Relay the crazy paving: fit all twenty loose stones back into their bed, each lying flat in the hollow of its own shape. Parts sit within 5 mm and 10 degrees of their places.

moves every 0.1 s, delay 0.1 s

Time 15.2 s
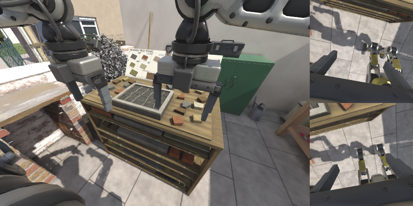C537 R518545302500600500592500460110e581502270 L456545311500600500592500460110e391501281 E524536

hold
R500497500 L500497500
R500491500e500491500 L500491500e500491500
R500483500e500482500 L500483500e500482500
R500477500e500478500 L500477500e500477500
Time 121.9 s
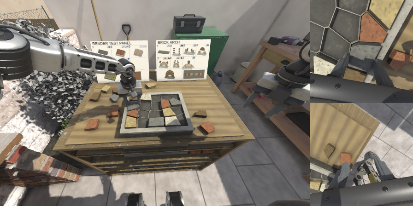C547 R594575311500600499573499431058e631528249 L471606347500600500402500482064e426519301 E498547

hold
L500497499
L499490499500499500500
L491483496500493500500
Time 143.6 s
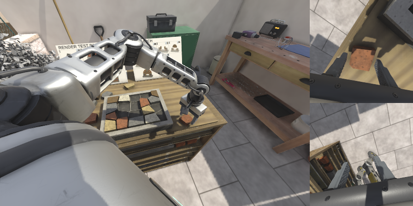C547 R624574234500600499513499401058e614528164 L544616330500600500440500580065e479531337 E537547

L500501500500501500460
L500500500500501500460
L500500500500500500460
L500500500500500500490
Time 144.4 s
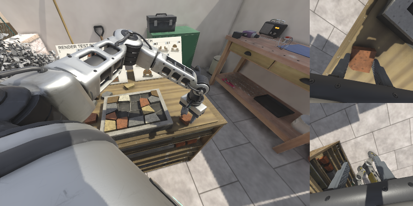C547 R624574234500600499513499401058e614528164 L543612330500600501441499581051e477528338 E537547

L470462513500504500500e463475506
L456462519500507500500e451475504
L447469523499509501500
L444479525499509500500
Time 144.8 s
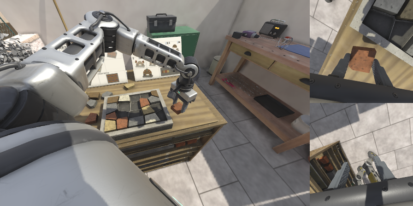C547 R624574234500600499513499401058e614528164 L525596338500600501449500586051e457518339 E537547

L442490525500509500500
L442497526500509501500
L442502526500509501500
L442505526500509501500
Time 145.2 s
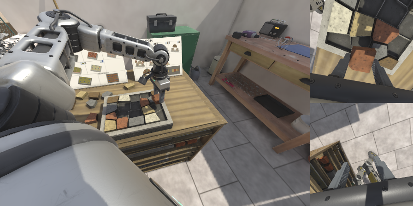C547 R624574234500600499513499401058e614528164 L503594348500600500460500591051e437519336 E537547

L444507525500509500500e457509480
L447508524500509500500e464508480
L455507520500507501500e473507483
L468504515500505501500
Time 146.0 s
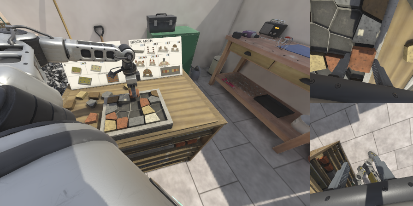C547 R624574234500600499513499401058e614528164 L471598362500600501476499597051e412526323 E537547

hold
hold
L500504500
L500508500
L500511500
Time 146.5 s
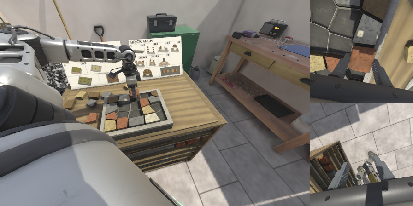C547 R624574234500600499513499401058e614528164 L471600362500600501476499597051e412526324 E537547

L500512500500501500500
L500512500
L500509500500500500500
L500506500
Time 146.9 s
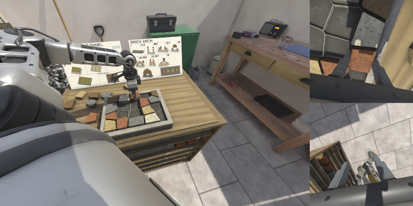C547 R624574234500600499513499401058e614528164 L471605362500600501476500597051e413527324 E537547

L501504500
hold
hold
hold
L500500500500500500510
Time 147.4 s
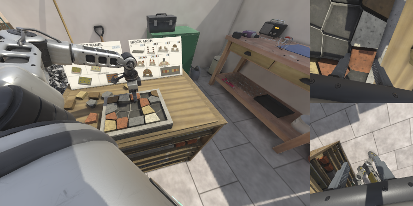C547 R624574234500600499513499401058e614528164 L471606362500600501476499597051e414527325 E537547

hold
hold
hold
L500497500
L500491500
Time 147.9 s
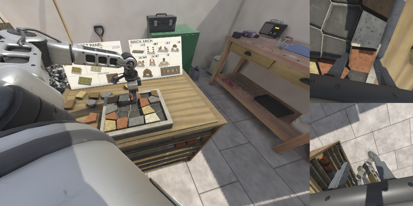C547 R624574234500600499513499401058e614528164 L471606362500600501476499597061e414527325 E537547

L496485500500498500500
L489480499500494500500
L477480499500487500509
L463487499500480500500
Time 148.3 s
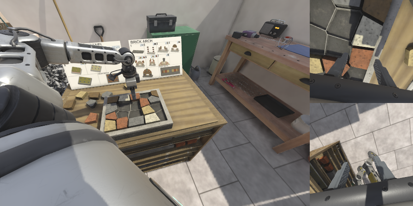C547 R624574234500600499513499401058e614528164 L468599362500600501470499595063e408527320 E537547

L451494498500474500500
L445498498499470500500
L443500498499469500500
L442502498500469501500
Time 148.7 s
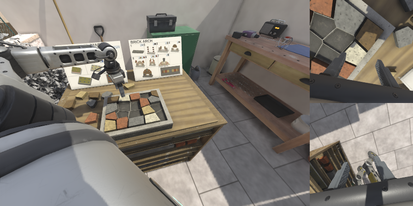C547 R624574234500600499513499401058e614528164 L449596361500600500438500579070e399532309 E537547

L442504497500469501500e483516467
L442508497500468500500e487516470
L444511498500469500500e491512476
L447512498500471501500
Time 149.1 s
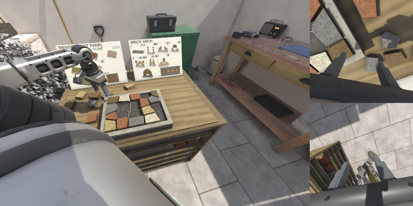C547 R624575234500600499513499401058e614528164 L423598359501600500409500540070e391539295 E537547

L456511499500477501500
L469508499500484500500
L483505499500490500500
L494502500
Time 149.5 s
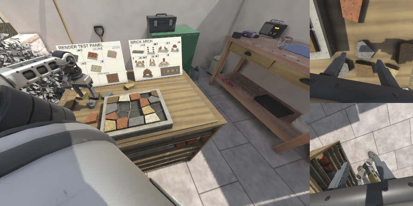C547 R624575234500600499513499401058e614528164 L404603358501600500400501506070e389541288 E537547

hold
L500500500
hold
L500504500
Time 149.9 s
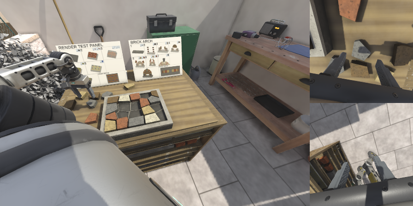C547 R624575234500600499513499401058e614528164 L402604358500600500400500502070e389541288 E537547

L500511500
L499517500e501504501
L499520500500500501500
L499519500
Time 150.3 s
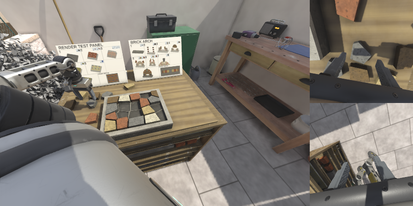C547 R624575234500600499513499401058e614528164 L402609358500600500400500502070e389541288 E537547

L500516500
L500512500
L500507500
hold
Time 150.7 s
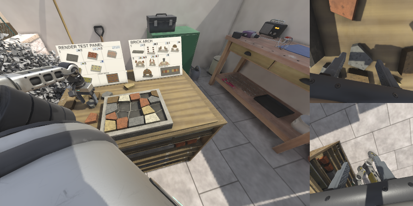C547 R624574234500600499513499401058e614528164 L402616358499600500400499502070e389541290 E537547

hold
L500500500500500500460
L500500500500500500460
L500500500500500500460
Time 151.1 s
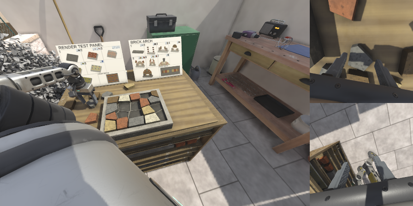C547 R624574234500600499513499401058e614528164 L402616358499600500400499502055e389541290 E537547

L500500500500500500490
L500497500500501500490
L501490500500502500490
L506479497500507500500e498502493
L512469493500516500500e497502490
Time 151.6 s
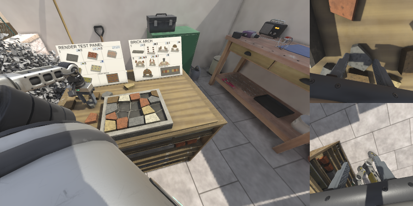C547 R624574234500600499513499401058e614528163 L402614358499600500400499504055e389541289 E537547

L520463491500525500500e497499491
L525463488500533500500e497497492
L528469487499537500500e498497496
L528479486499537500500e499498498
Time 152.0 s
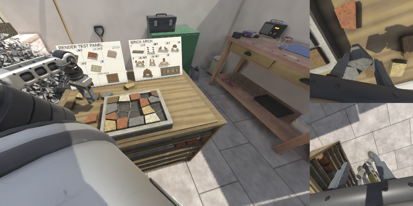C547 R624575234500600499513499401058e614528164 L412597353499600501411499546055e388541285 E537547

L529489486499537499500e500499500
L529496486499538499500e500498501
L529499486500538500500e500497502
L529500487500538500500e501497505
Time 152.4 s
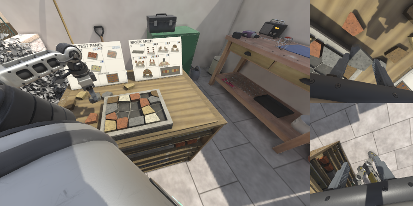C547 R624575234500600499513499401058e614528164 L424593347499600500451500587055e388540285 E537547

L529501487499538500500e502497508
L529501486499538500500e501497507
L528502486500538499500e502495508
L528504486500538499500e504495511
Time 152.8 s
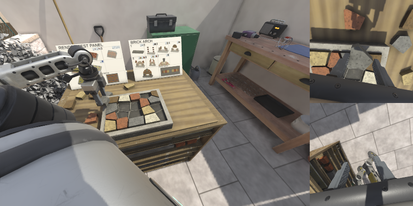C547 R624575234500600499513499401058e614528164 L437593341499600500508500600055e389538289 E537547

L529505486499537500500e505495515
L529505487500537500500e507496517
L528506487500537500500
L526505487500535500500
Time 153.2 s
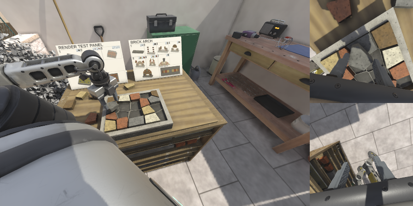C547 R624574234500600499513499401058e614528164 L449595336499600500555500583055e390536294 E537547

L522504489499529500500
L516503492499521499500
L509501495500512499500
L503500498500505500500
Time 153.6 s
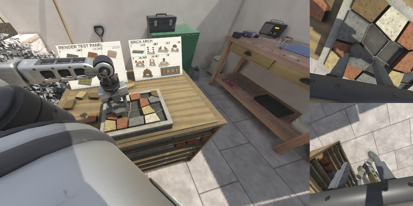C547 R624575234500600499513499401058e614528164 L458598331500600500586500551055e394534301 E537547

hold
hold
L501503501498500498500
L502507502497500497500
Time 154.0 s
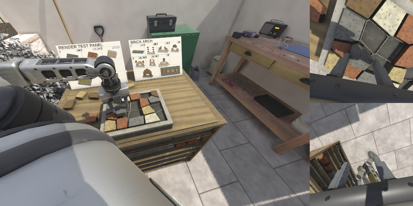C547 R624575234500600499513499401058e614528164 L459598331500600500588500547055e394533302 E537547

L501509501
L501510500499500499500
L500509499
L500507500
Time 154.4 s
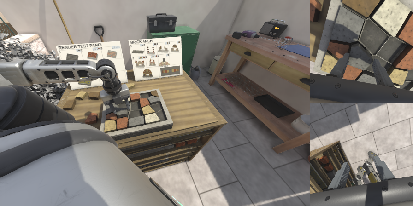C547 R624575234500600499513499401058e614528164 L460602331503600497588499547055e394533303 E537547

L500505500
L500503500
hold
L500500500
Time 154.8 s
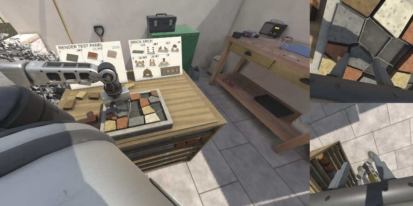C547 R624574234500600499513499401058e614528164 L460604331503600497588499547055e395533303 E537547

hold
hold
L500500500500500500510
hold
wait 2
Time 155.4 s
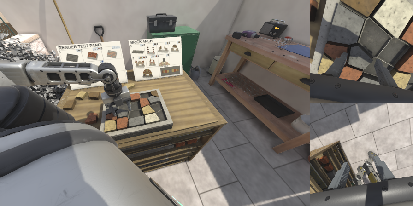C547 R624575234500600499513499401058e614528164 L460604331503600497588499547065e395533303 E537547

L499497500
L498491500500499500500
L491486502500495500519e494506488
L479482507500490500500e489509478
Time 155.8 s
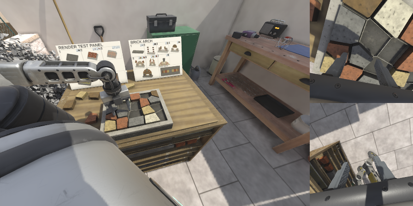C547 R624575234500600499513499401058e614528164 L458601332503600497587499550082e393534301 E537547

L464485511500484501500e486511469
L452492514500479501500
L446498515501476501500
L443500516501474501500e492507469
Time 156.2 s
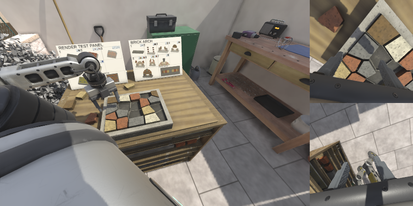C547 R624575234500600499513499401058e614528164 L441597337503600498572499570084e389538290 E537547

L442500517500474501500e495507476
L442500516500474502500e497504483
L443501516501474502500e498502488
L443503517501474501500e499502493
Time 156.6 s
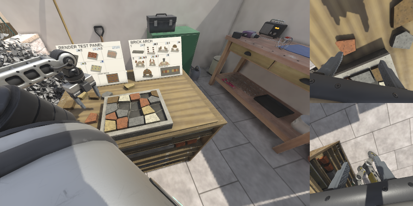C547 R624575234500600499513499401058e614528164 L416596343502600499538500592084e386540278 E537547

L442506517500474501500e500500500
L442509517500474502500e501500506
L444511517500475502500e502500510
L447511516500476502500e504502516
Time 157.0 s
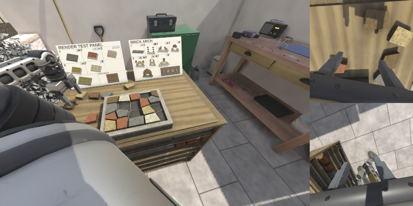C547 R624574234500600499513499401058e614528164 L390599350501600500499500600084e386540278 E537547

L456509513500480502500
L469507510500486501500
L482504507501492501500
hold
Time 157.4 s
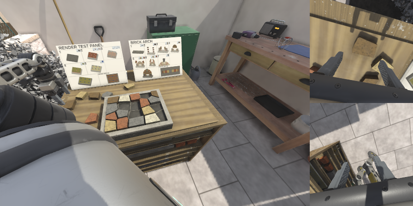C547 R624575234500600499513499401058e614528163 L372604355501600500471500596084e388541285 E537547

hold
hold
L500500500
L500504500
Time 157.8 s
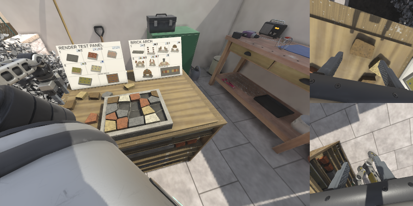C547 R624575234500600499513499401058e614528164 L372604355500600500471500596084e388541285 E537547

L499511500
L499517501
L499521501
L500520500
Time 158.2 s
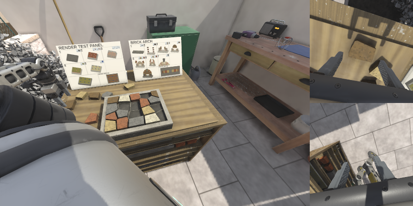C547 R624575234500600499513499401058e614528164 L371609355500600500471500596084e388541286 E537547

L500516500e502507502
L500512500e501505503
L500507500e500502503
L500503500
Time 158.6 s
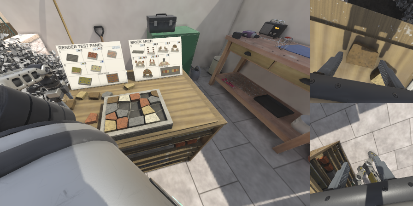C547 R624574234500600499513499401058e614528164 L372615355500600500471500596084e389542287 E537547

hold
L500500499500500500460
L500500500500500500460
L500500500500499500460
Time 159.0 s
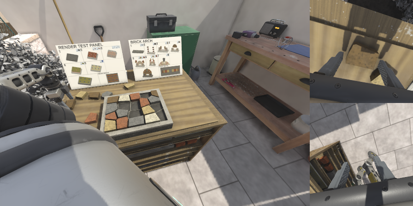C547 R624574234500600499513499401058e614528164 L371616355500600500471500596070e389542287 E537547

L500500500500500500490
L501497500500500500490
L502490500500501500490
L511480497500505500500
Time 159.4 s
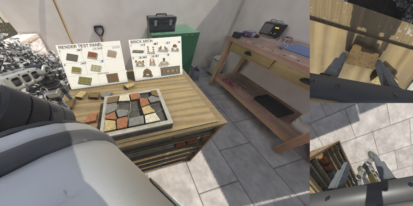C547 R624574234500600499513499401058e614528164 L372614355500600500471500596069e389542287 E537547

L526469494500511500500
L540463490500516500500e495497481
L550463487499521500500e496498482
L556469486500523500500e497497488
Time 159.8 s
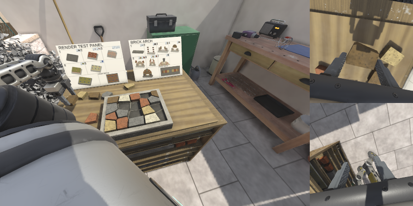C547 R624575234500600499513499401058e614528164 L388600351499600500495500600069e386540279 E537547

L559478485499524500500e498498493
L560487485499525499500e500499501
L560495486499525499500e501498507
L561500486499525499500e502496513
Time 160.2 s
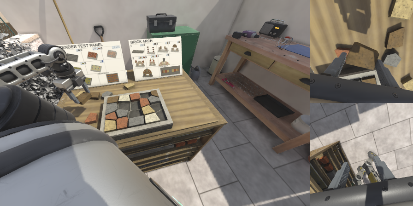C547 R624574234500600499513499401058e614528164 L414593345499600500532500595069e386539279 E537547

L561501485500525499500e504496518
L560502485500525499500e507496525
L560503485499525499500e509495531
L560505485499525499500
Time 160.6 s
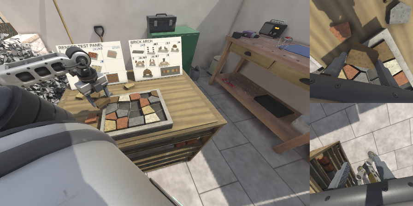C547 R624575234500600499513499401058e614528164 L441594339499600500565501576069e389537289 E537547

L560506486500525500500
L558507486500525500500
L555506486500523499500
L546505488499519499500
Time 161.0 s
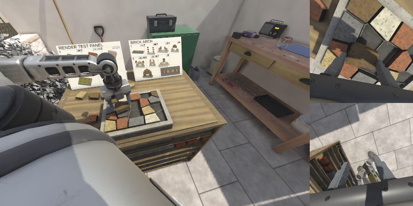C547 R624575234500600499513499401058e614528163 L463597333499600500586501551069e395533304 E537547

L533504491499514499500
L520502495500508499500
hold
hold
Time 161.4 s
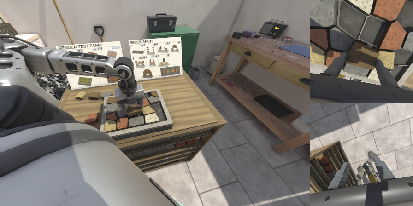C547 R624575234500600499513499401058e614528163 L476598330500600500594500534069e406529318 E537547

hold
hold
L501503501
L501507500500501500500
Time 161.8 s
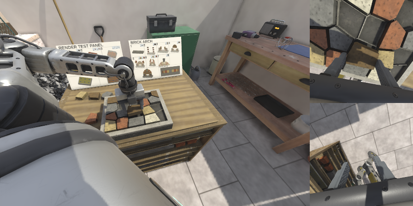C547 R624575234500600499513499401058e614528164 L476598330500600500594500535069e406529318 E537547

L500509500
L500510500
L500509500
L500507500
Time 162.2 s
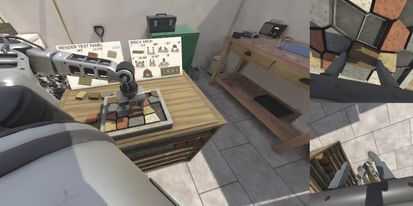C547 R624575234500600499513499401058e614528164 L476603330500600500594500534069e407530319 E537547

L500505500
L500503500
hold
hold
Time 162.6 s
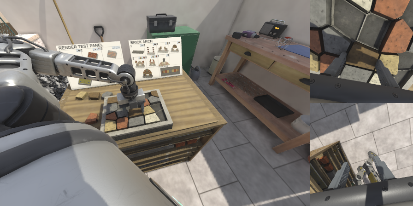C547 R624575234500600499513499401058e614528163 L476605330500600500594500534069e407530319 E537547

hold
L500500500500500500510
hold
hold
hold
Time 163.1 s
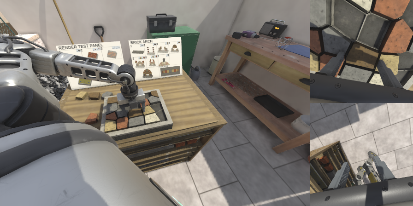C547 R624575234500600499513499401058e614528164 L476605330500600500594500534079e407530319 E537547

L499496500
L499491501500499500500
L492486505500496500487
L481483511500490500500
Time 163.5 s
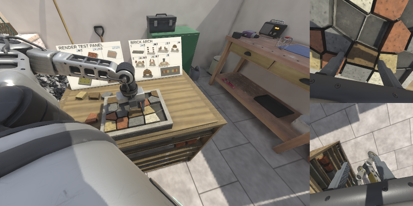C547 R624575234500600499513499401058e613528164 L474601331500600500593500536068e405530317 E537547

L469485518500484500500
L459491525500480501500e477509469
L452497529500477501500
L450500530500475500500
